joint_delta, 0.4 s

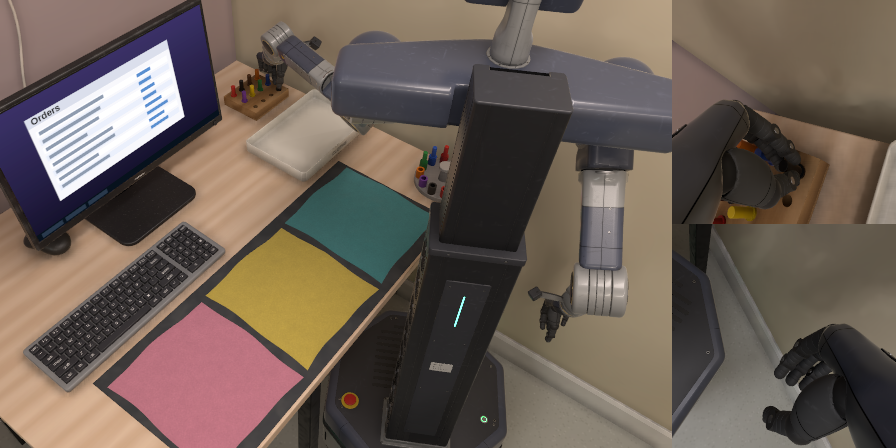R joints -5 -49 19 81 52 -20 -53, 62 -290 504, -30 0 -95, 95 0 -30, 30, tips 15 24 125, 21 69 125, 4 69 125, -12 70 122, -28 72 109. L joints 11 50 47 56 -15 -62 -32, 600 495 777, 0 0 -100, -93 -36 0, 3, tips 14 -37 124, 24 -55 126, 6 -56 125, -10 -42 57, -22 -41 52. Torso joints 530. Base. Camera -862 182 1843, 66 6 -74, 13 -99 4

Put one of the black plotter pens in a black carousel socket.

R500500500500500500500499t500500500i500500500m500500501r500501500l501500500 L498510495518495474503497t501491497i499505498m499505498r500500500l500499500 B500500500
